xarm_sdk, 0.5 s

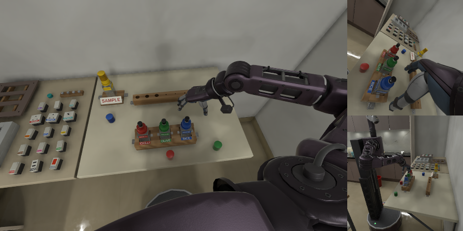R 389 -190 204, 0 0 -100, 57 82 0, 81, tips 13 -8 104, 20 87 105, 5 88 105, -8 34 56, -18 32 51. Base. Head -19 58. Camera 116 -25 658, 51 -17 -84, -32 -95 0
arm.set_servo_cartesian([389.0, -190.3, 204.1, 179.7, 0.1, 145.3])
arm.set_gripper_position(850)
arm.move_thumb(13.3, -7.8, 103.8)
arm.move_index(19.9, 87.1, 104.6)
arm.move_middle(4.8, 87.7, 105.3)
arm.move_ring(-8.4, 33.6, 56.3)
arm.move_little(-17.7, 32.4, 50.6)
base.move(0.0, 0.0, 0.0)
head.move(-18.6, 57.5)

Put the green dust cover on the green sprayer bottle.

arm.set_servo_cartesian([339.0, -236.8, 157.7, 179.8, 0.1, 167.9])
arm.set_gripper_position(544)
arm.move_thumb(12.4, 7.1, 104.3)
arm.move_index(19.9, 71.6, 105.3)
arm.move_middle(5.2, 71.7, 105.3)
arm.move_ring(-8.3, 33.7, 55.8)
arm.move_little(-17.3, 32.3, 50.7)
head.move(-18.5, 57.6)
